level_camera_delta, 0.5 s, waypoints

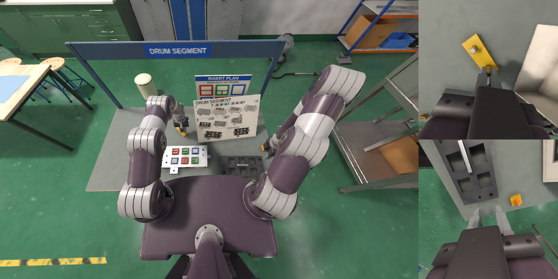R 329 737 313, 0 100 0, 7 0 100, 34. L -182 836 538, 0 100 1, 100 0 2, 10. Base. Camera 887, 0 88 48, 100 0 0

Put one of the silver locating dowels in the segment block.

R500500499500500500500 L549442449500500500490 B500500500
